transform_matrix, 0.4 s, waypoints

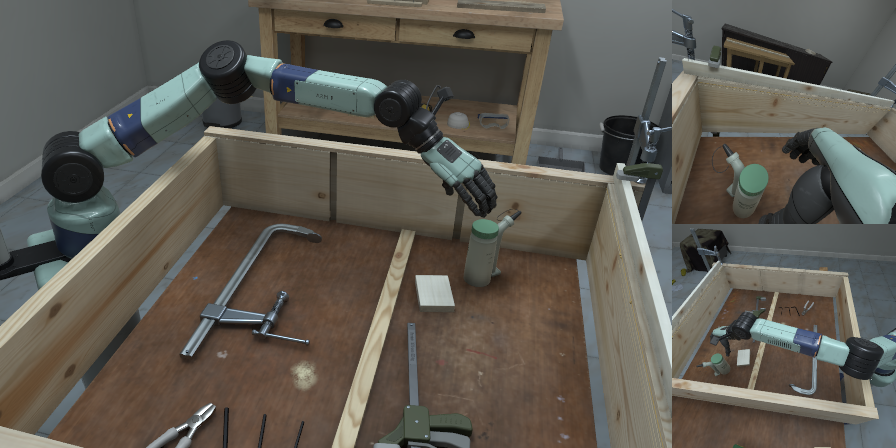R 682 -481 214, 34 -2 -94, 23 -97 10, 83, tips 15 -2 124, 21 96 125, 4 96 125, -12 97 122, -28 97 106. Camera -68 -1243 820, 42 72 -55, 87 -50 1
matrix: 0.913 0.226 0.339 0.682 0.248 -0.969 -0.022 -0.481 0.323 0.104 -0.941 0.214; gripper: 0.083; thumb: 0.015 -0.002 0.124; index: 0.021 0.096 0.125; middle: 0.004 0.096 0.125; ring: -0.012 0.097 0.122; little: -0.028 0.097 0.106

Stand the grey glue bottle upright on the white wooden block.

matrix: 0.919 0.173 0.355 0.727 0.199 -0.979 -0.039 -0.496 0.341 0.107 -0.934 0.107; gripper: 0.082; index: 0.021 0.095 0.125; little: -0.028 0.098 0.106
